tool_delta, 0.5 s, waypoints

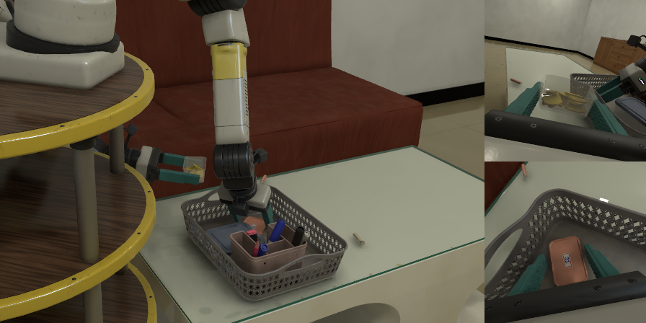R 60 711 1261, 21 82 53, 93 0 -37, 69. L -87 642 1370, 99 14 2, 2 0 -100, 80. Camera 741, 2 41 91, 100 -5 0

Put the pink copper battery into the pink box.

R577494430501500499469 L500500500500500500483
